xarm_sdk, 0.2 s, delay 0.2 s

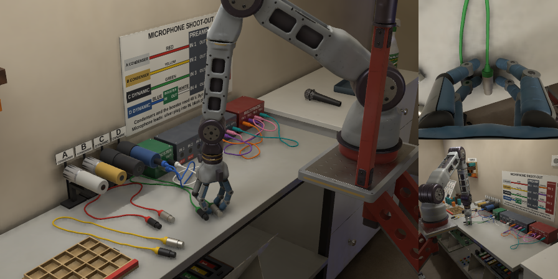R 556 239 16, 0 0 -100, -42 -91 0, 26, tips 19 -21 147, 18 21 146, -18 21 146, -18 -21 146. Base. Camera -308 1359 866, 56 -72 -41, -79 -62 0
arm.set_servo_cartesian([556.2, 238.9, 15.9, 179.8, 0.1, -24.6])
arm.set_gripper_position(177)
arm.move_thumb(18.8, -21.1, 146.6)
arm.move_index(18.4, 21.2, 146.3)
arm.move_middle(-18.4, 21.3, 146.4)
arm.move_ring(-18.4, -20.9, 146.3)
base.move(0.0, 0.0, 0.0)

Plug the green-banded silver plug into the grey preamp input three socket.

arm.set_servo_cartesian([556.2, 238.9, 16.0, 179.8, 0.1, -24.6])
arm.set_gripper_position(83)
arm.move_thumb(18.8, -12.6, 146.6)
arm.move_index(18.4, 14.6, 146.3)
arm.move_middle(-18.4, 13.6, 146.4)
arm.move_ring(-18.4, -14.5, 146.3)
